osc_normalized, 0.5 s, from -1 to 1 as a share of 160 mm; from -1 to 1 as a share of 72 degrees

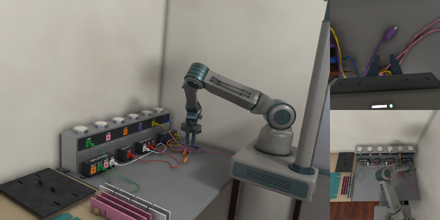R 537 -144 43, 1 -7 -100, -100 -1 -1, 24. Camera -154 1229 573, 53 -82 -22, -83 -55 8

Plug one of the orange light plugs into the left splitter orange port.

[0.028, 0.066, 0.091, 0.010, 0.000, -0.107, 0.56]
